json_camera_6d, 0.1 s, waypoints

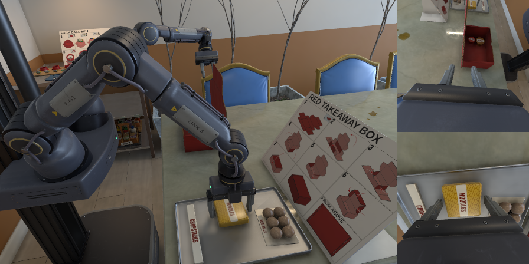R 93 225 669, 5 85 53, 99 -13 10, 101. L 51 -278 1130, 11 96 -25, -99 9 -8, 40. Base. Camera 571, -5 -85 -52
{"right": {"position": [0.093, 0.225, 0.669], "rotation": [-0.153, -0.516, 0.843, 0.987, -0.127, 0.102], "gripper": 0.101}, "left": {"position": [0.051, -0.278, 1.130], "rotation": [0.056, -0.258, -0.965, -0.992, 0.092, -0.082], "gripper": 0.040}, "base": [0.000, 0.000, 0.000]}

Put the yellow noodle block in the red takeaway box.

{"right": {"position": [0.093, 0.224, 0.669], "rotation": [-0.167, -0.513, 0.842, 0.985, -0.130, 0.116], "gripper": 0.098}, "left": {"position": [0.051, -0.278, 1.130], "rotation": [0.056, -0.262, -0.963, -0.992, 0.096, -0.084], "gripper": 0.040}, "base": [0.000, 0.000, 0.000]}
